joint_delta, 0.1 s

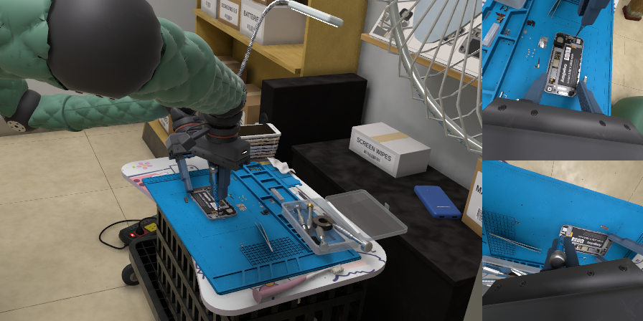R joints 90 25 -113 97 87 -66 -153, 754 -9 69, 0 1 -100, -72 69 0, 10. L joints 20 29 -28 107 61 -74 144, 729 104 24, 22 -64 -74, -94 -34 0, 57. Torso joints 436. Base. Camera 645 -1005 618, 14 89 -43, 99 -12 6

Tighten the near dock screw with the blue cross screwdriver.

R498500500500499500519491 L500500498499496501500501 B500500500
